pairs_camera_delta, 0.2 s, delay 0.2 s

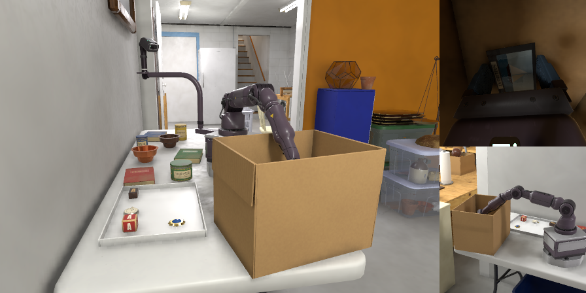R 150 232 723, -28 96 3, -58 -20 79, 81. Camera 424, 0 -97 -24

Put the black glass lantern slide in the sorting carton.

position x=-1 y=+0 z=+1 grip=+13
